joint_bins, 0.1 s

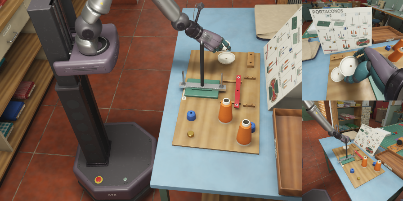R joints -5 35 -6 113 -2 -17 56, 618 34 156, 36 45 -82, 77 -63 -1, 54, tips 15 1 125, 15 94 126, 6 45 62, -10 42 56, -22 42 51. Torso joints 774. Base. Camera 465 -1248 1186, -10 68 -73, 99 3 -11

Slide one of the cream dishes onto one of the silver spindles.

155 128 154 119 109 140 129 102 128 128 128 128 128 128 128 128 128 128 128 128 128 128 128 128 128 128 128
